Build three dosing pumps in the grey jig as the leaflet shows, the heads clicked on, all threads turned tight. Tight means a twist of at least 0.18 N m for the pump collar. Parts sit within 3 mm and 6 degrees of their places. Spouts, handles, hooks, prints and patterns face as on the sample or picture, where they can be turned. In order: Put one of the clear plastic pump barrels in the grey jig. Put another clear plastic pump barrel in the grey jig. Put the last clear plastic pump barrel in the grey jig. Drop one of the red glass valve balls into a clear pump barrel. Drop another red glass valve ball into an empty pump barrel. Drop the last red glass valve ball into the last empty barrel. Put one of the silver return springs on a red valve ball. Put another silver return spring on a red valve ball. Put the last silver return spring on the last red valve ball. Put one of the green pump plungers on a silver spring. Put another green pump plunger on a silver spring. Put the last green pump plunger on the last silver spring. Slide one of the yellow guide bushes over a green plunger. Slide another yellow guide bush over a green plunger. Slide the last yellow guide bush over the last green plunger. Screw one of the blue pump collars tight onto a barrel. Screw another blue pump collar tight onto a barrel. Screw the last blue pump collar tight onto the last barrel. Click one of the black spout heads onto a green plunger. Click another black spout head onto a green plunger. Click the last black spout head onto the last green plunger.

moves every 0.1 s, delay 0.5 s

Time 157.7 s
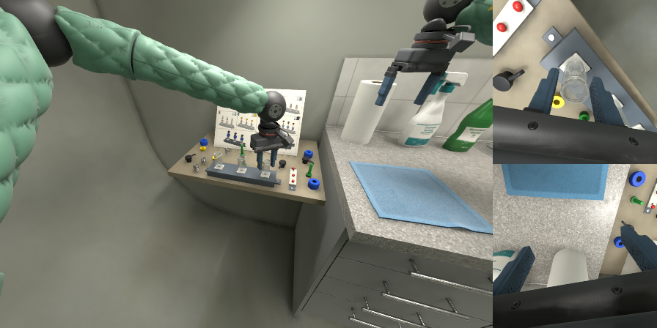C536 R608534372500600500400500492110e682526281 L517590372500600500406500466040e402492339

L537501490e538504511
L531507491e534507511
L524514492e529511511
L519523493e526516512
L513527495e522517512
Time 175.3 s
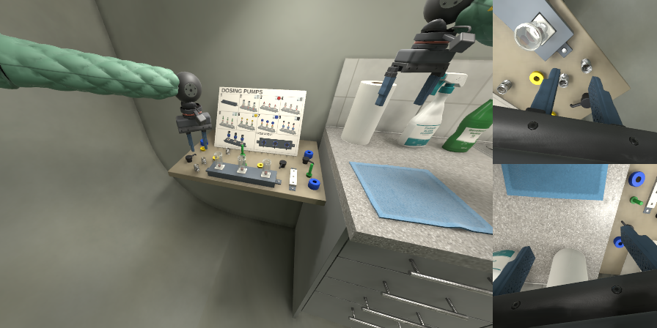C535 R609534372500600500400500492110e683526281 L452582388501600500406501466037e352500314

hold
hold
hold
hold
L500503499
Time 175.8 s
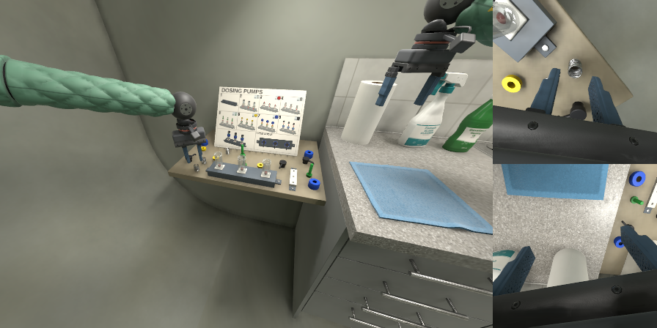C536 R609534372500600500400500492110e683526281 L446596388501600500406501466037e349506315

L500508499500500501500
L500511499
L500511500
L499509499
L499505499500500499480e503503505
L499502499
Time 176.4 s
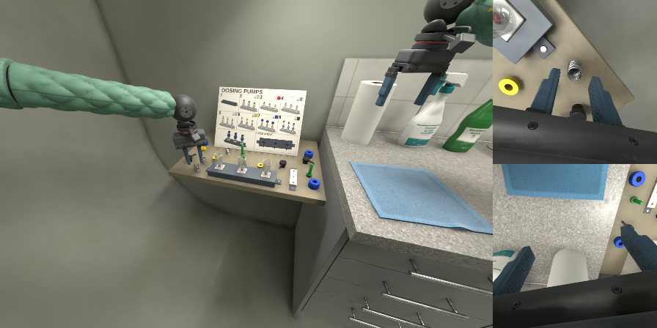C535 R609534372500600500400500492110e683526281 L446597389501600500406501466037e349506315

hold
hold
hold
hold
hold
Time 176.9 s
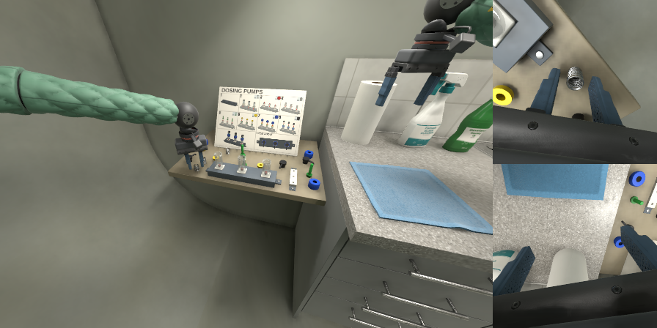C536 R609534372500600500400500492110e683526281 L446603389500600500406500466037e349508317

L500491499
L500481499
L502467498
L507457497e508483498
L515455497e514479501
L523461496
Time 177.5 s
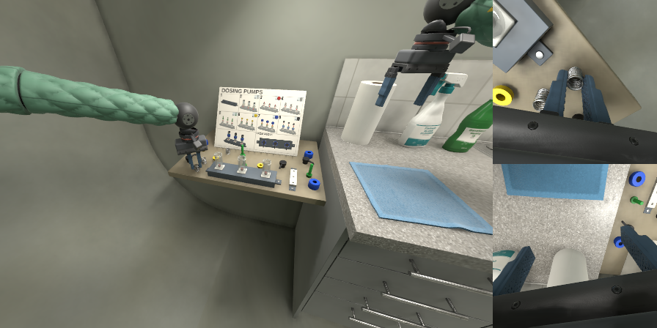C536 R609535372500600500400500492110e683526281 L447603389500600500406500466020e349508317

L531471495
L536481494
L536489494e529490518
L532494494
L521499496
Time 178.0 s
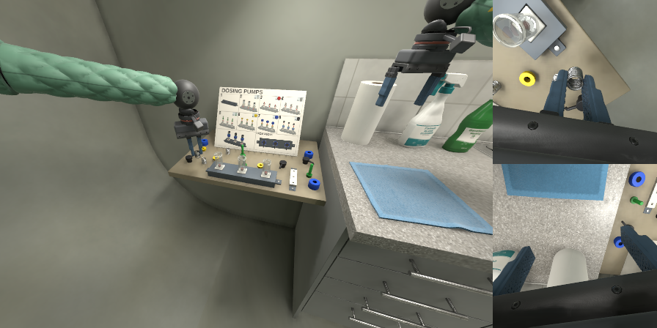C535 R609534372500600500400500492110e683526281 L452584388500600500406500466020e351500314

L510503497
hold
L500500499
L499499499
hold
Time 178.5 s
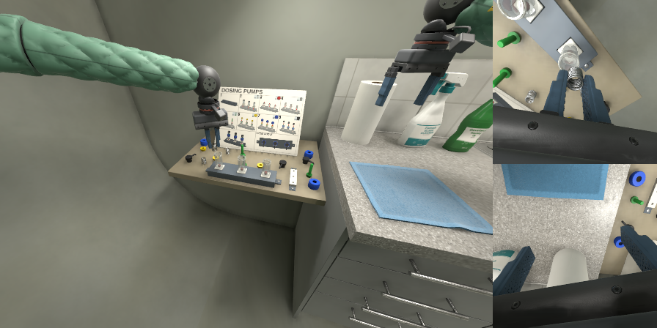C536 R609534372500600500400500492110e682526281 L470576385500600500406500466020e363493320

L499499499
L499501499
L499503499
L499504499
L499505499
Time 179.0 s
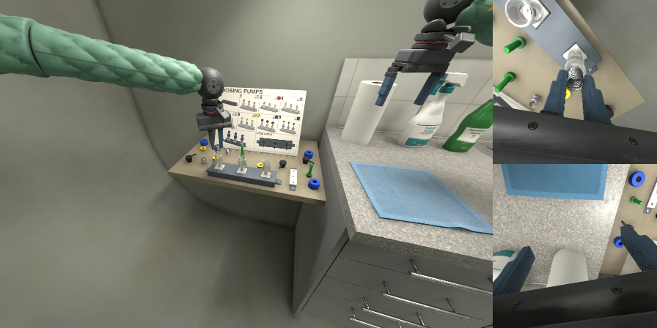C536 R609534372500600500400500492110e682526281 L471578385500600500406500466020e365494322

L499506499
L499506499
L499505499
L499504498
L500502498
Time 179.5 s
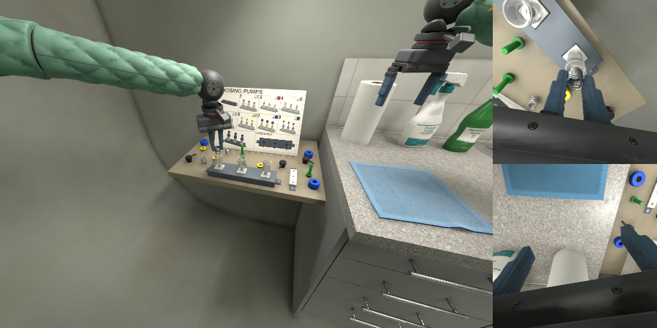C536 R609534372500600500400500492110e682526281 L471579385500600500406500466020e365494322

hold
hold
hold
L499498500500500500511
hold
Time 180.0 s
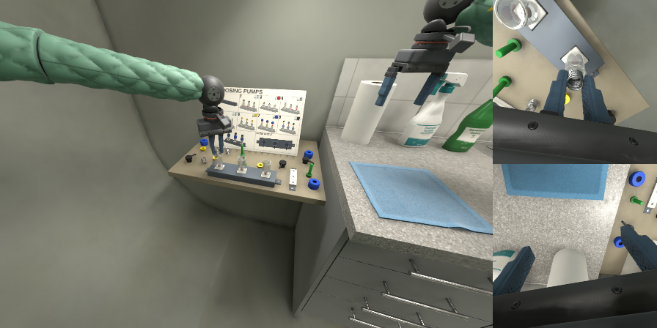C536 R609534372500600500400500492110e682526281 L471583385500600500406500466020e365496323

L499499499
hold
L498496499e505498503
L497491500e504497501
L491490505500500500506
L481496514
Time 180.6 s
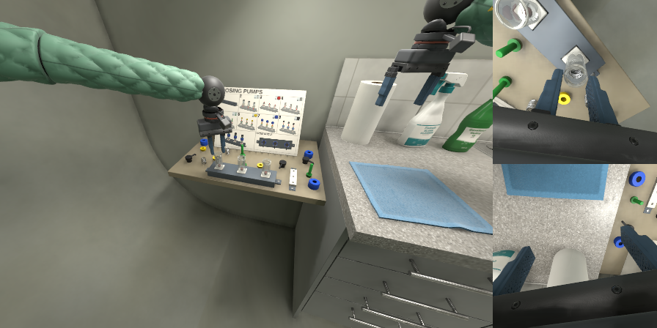C536 R609534372500600500400500492110e682526281 L471583385500600500406500466031e365496323

L472502521
L467509525
L468514524e492515503
L474519519e497513505
L481521514
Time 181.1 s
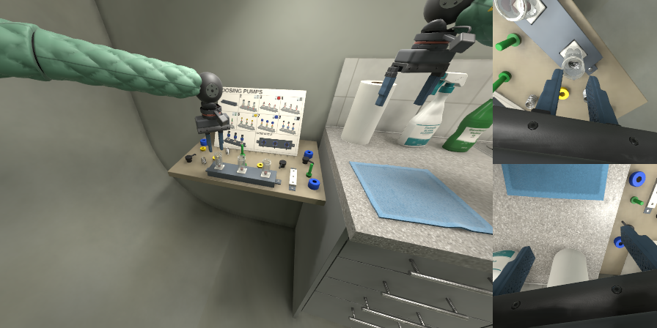C535 R609534372500600500400500492110e682526281 L469580387500600500406500466031e364495322

L488522508
L493519504
L497514501501500500500
L499507499
hold
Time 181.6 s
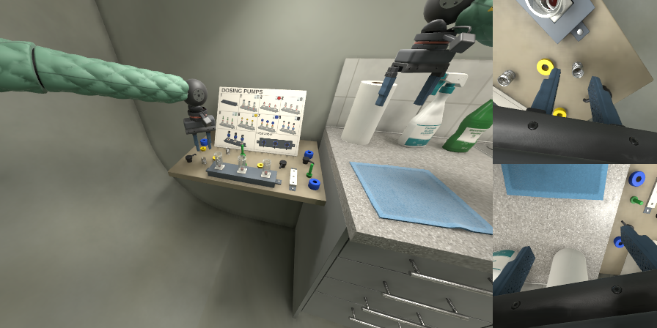C536 R609534372500600500400500492110e683526281 L454588400500600499406500466037e359501321

hold
hold
L499503500
L499508500
L499511500
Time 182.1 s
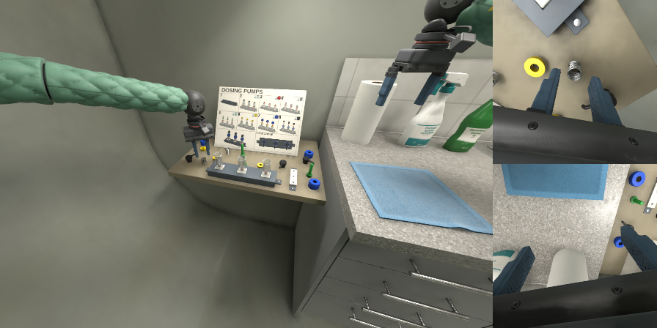C536 R609534372500600500400500492110e683526280 L451596401500600500406500466037e357507323

L499511499e506504507
L499508499e506504507
L499504499500500500481
L499502499
L499501499
hold
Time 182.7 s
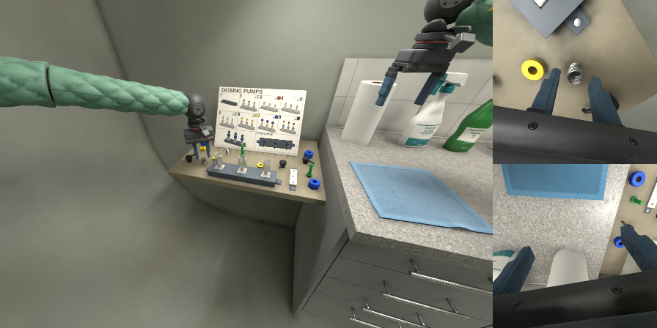C536 R609534372500600500400500492110e682526281 L451600402500600500406500466037e357508324

hold
L499500499500500500497
hold
hold
L499492498
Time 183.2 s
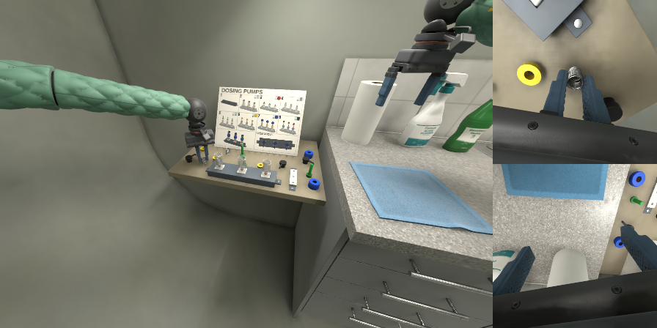C536 R609534372500600500400500492110e682526281 L451603402500600500406500466020e358509325

L500482498
L502469498
L504460496e506485497
L508459494e509482498
L513463492
L518470489
L523475487
L528480484e519488507
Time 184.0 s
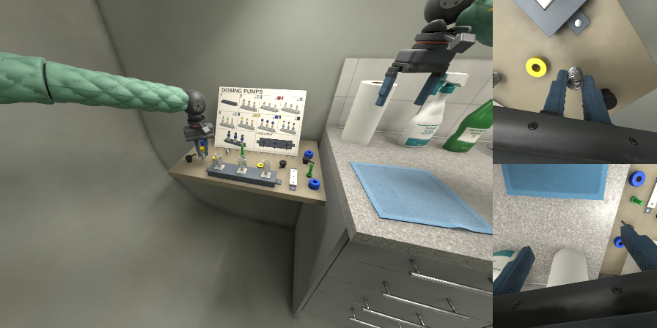C536 R609534372500600500400500492110e683526280 L452594401500600500406500466020e358507323

L531487482e521489509
L537492479e524491512
L541496477e527493515
L541499476e529494515
L541500476e530495515
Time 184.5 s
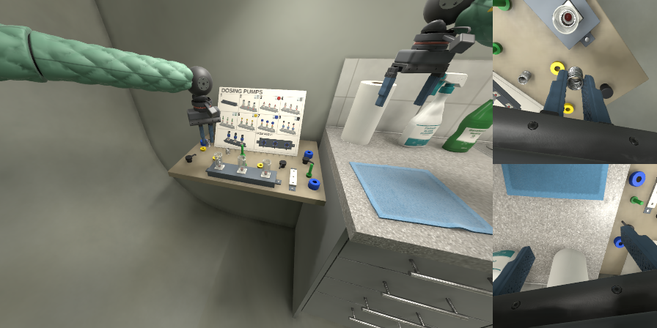C536 R609535372500600500400500492110e683526281 L462577396500600500406500466020e361497321

L535501480e527497514
L527504484
L517506489
L508506494
L501503498
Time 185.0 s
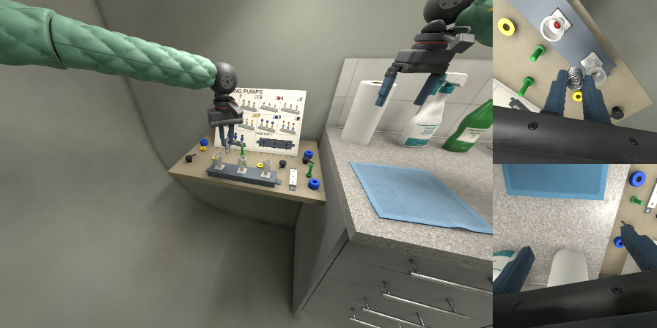C536 R609535372500600500400500492110e682526281 L483574385500600500406500466020e373490325

L499500499
hold
hold
L499500499
L499503499
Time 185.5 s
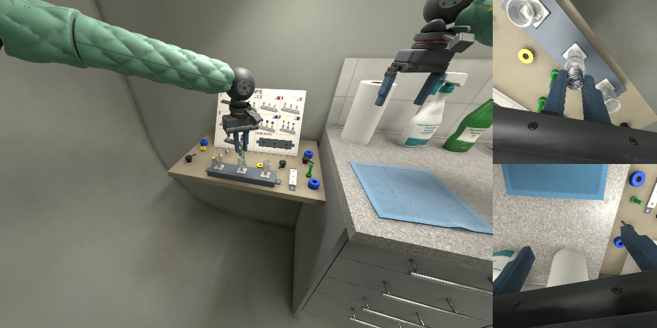C536 R608534372500600500400500492110e682526281 L494577379500600500406500466020e382489329

L499505499
L499505499
L499506499
L500506499
L500506499
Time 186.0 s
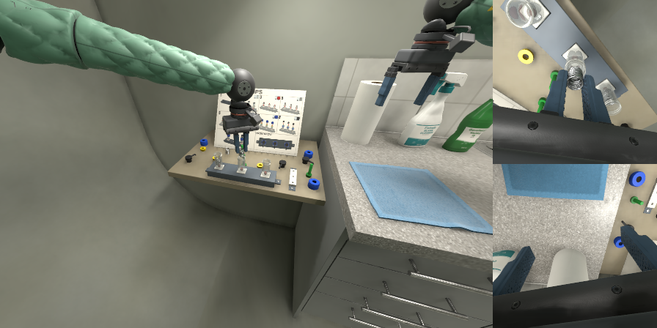C536 R609534372500600500400500492110e682526281 L494578379500600500406500466020e382489330

L499505499
hold
hold
hold
L500498498501500500511
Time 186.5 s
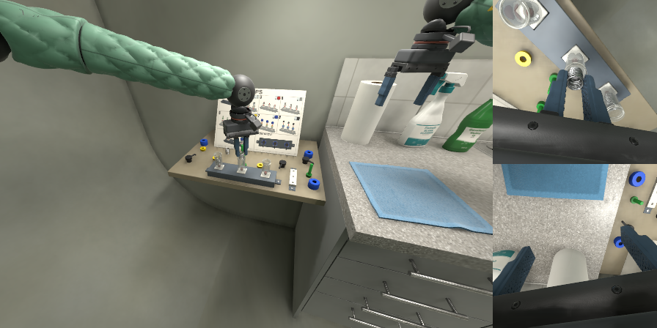C536 R609534372500600500400500492110e682526281 L494582379500600500406500466020e382491331

hold
L499499499500500500500
hold
hold
hold
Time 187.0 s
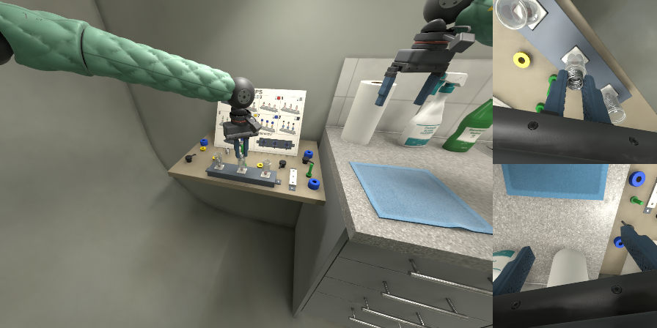C536 R609534372500600500400500492110e682526281 L494583379500600500406500466020e382492331

L499496500
L498491502e504498501
L494491510500500500506
L489497522
L484506534
L481511541e502519512
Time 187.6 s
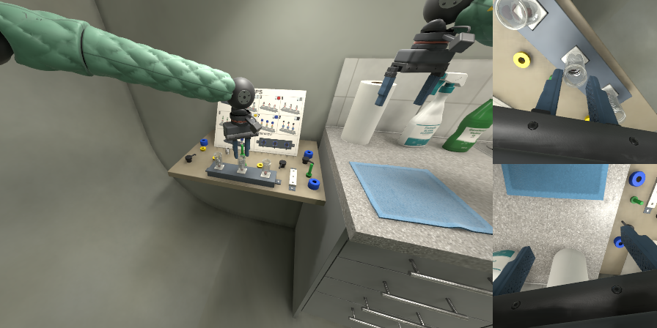C536 R609534372500600500400500492110e682526281 L494583379500600500406500466031e382492331

L480513545e504519513
L480513544e506521514
L480513543e507522515
L481513541e508522515
L484512536e509520514
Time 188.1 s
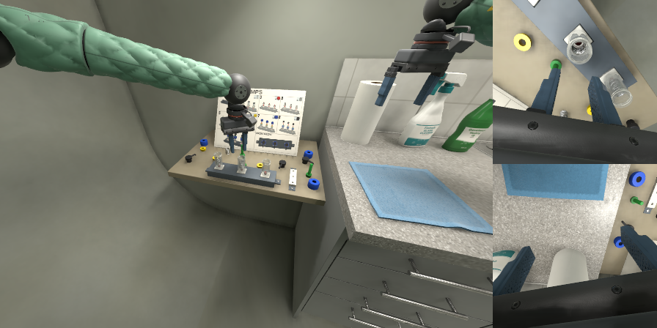C535 R608534372500600500400500492110e682526281 L490582389500600500406500466037e381494332

L486513530e509520513
L491512519e509516511
L495509509
L497504503
L498501500
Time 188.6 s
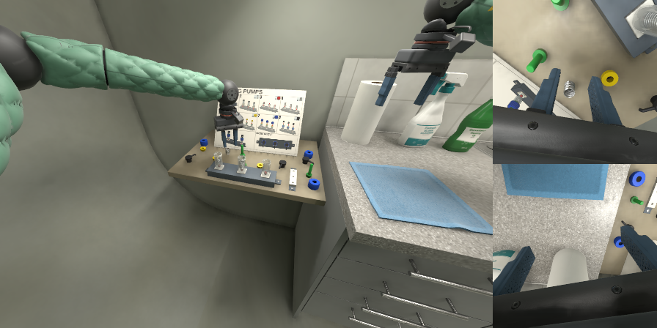C536 R609535372500600500400500492110e682526280 L480590412500600499406500466037e382503337

hold
hold
L499503500
L499508500
L499511499
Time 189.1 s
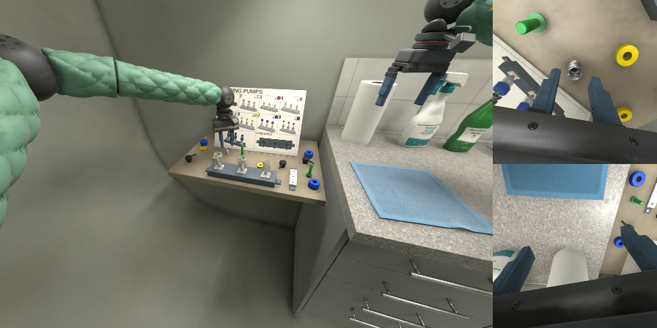C536 R609534371500600500400500492110e682526280 L476596422500600500406500466037e384508340

L499511499
L499508499
L500504499501500499481
L500502499
L499501499500500500500
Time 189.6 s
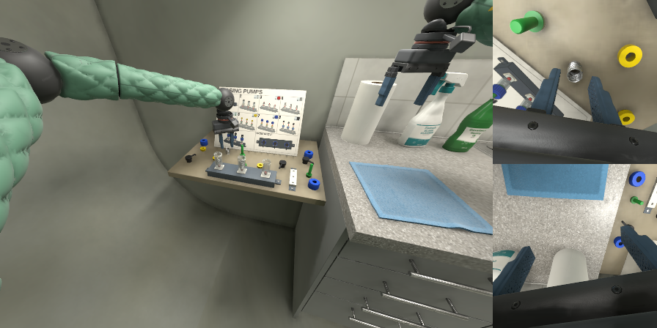C536 R609535372500600500400500492110e682526280 L476599423500600500406500466037e384510341

hold
L499499499
hold
L499499499500500500497
hold
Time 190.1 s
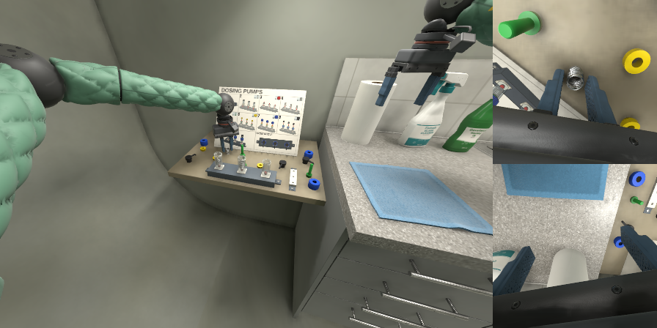C536 R609534371500600500400500492110e682526280 L476603423500600501406501466020e383512342

hold
L499492499
L500483497e506495501
L505475491e507489499
L512470483e508487498
L520473474e509487498
L526477467e511487499
L530482463e513487500
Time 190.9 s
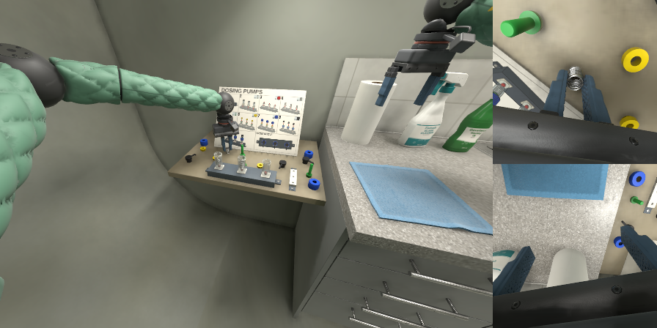C536 R609535372500600500400500492110e682526280 L476601423500600500406500466020e383512342

L531484462e515488501
L530485462e516489501
L531485461e517488501
L531485460e518488501
L530485461e519489502
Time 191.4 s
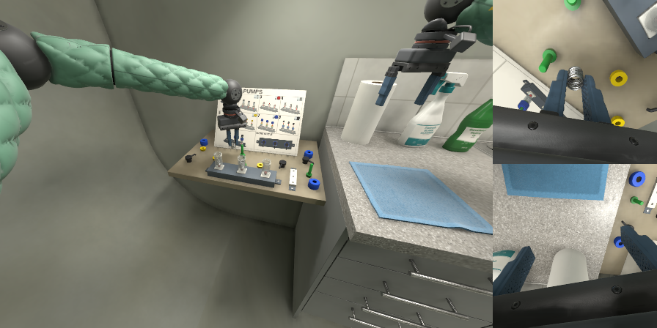C536 R609534372500600500400500492110e682526280 L486588410500600500406500466020e385502338

L529486462e520490502
L527487465e520491502
L524490470e519493502
L519495476
L511500484
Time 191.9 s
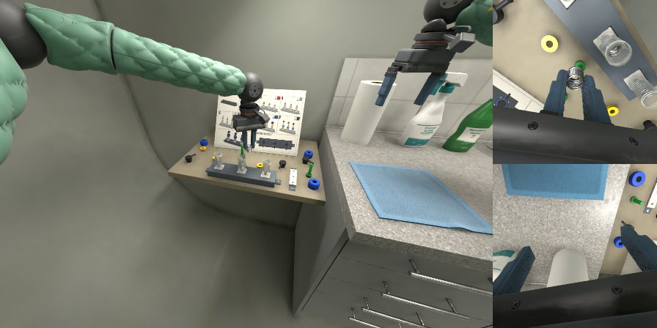C536 R609534372500600500400500492110e682526281 L503581389500600501406500466020e392493336

L505503491
hold
hold
hold
hold
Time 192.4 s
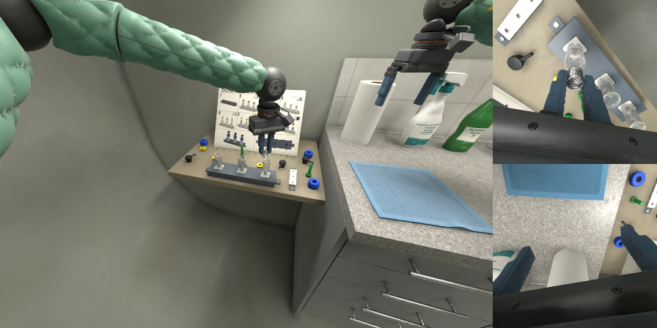C536 R608534372500600500400500492110e682526281 L516577374500600500406500466020e400486335

L500501499501500500500
L500503499502500501500
L499504499
L499504499501500500500
L499506499
L499506499
